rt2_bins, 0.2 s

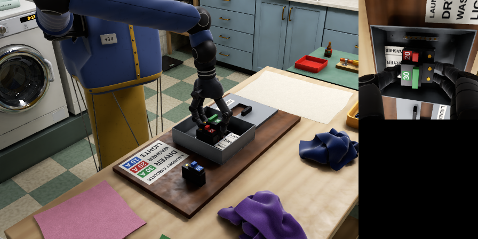R 722 142 90, 9 5 -99, -91 -40 -11, 70, tips 0 -49 176, 15 44 178, -15 43 178. Base. Camera 1712 -386 808, -79 32 -53, 41 91 -5

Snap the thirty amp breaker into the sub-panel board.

0 126 127 126 128 128 128 163 128 128 128 128 128 128 128 128 128 128 128 128
